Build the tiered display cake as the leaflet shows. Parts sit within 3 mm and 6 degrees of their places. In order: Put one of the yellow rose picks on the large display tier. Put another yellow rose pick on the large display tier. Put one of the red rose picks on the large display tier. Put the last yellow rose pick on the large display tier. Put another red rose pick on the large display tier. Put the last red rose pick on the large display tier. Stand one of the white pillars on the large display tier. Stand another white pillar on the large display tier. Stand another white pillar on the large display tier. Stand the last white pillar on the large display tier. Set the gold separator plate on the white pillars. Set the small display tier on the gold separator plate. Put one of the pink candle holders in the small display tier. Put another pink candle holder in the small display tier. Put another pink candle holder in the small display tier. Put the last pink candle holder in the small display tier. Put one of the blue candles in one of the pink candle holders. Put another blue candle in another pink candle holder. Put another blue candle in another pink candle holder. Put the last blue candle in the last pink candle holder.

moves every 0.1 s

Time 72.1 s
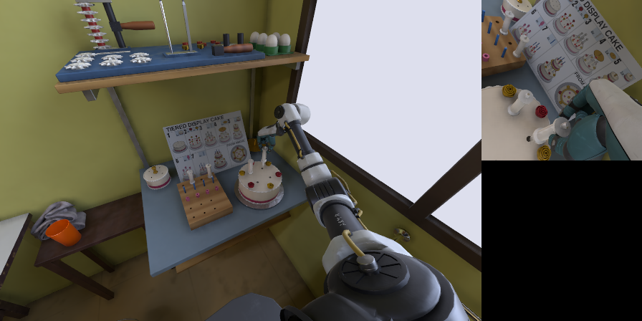C540 R524619413499600500416499554006t515530624i516557626m507545563r490542556l478541551e555596326 E468540

hold
hold
R499499499
R499501499499500501500
R498503500
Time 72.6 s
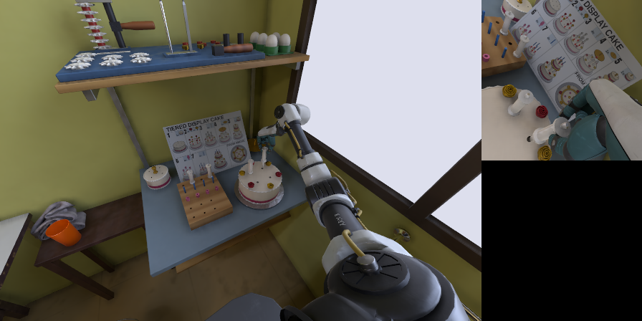C540 R524620413498600499416498554006t515530624i516557626m507545563r490542556l478541551e555596327 E468540

R498504500499499501500
R499504499
R499503498500500500500
R500504498t503517495r500501500
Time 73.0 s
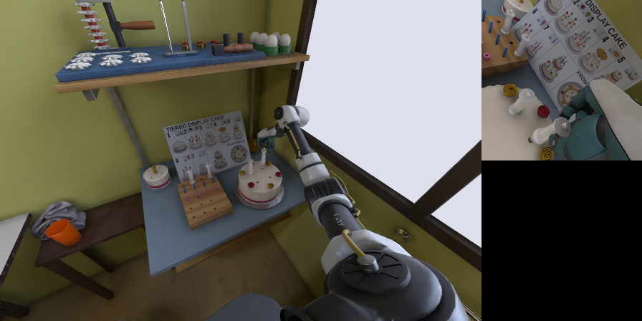C540 R523623413497600499416498554006t515530624i516557626m507545563r490542556l478541551e554596327 E468540

R500504498
R500504498
R499504498
R499504498
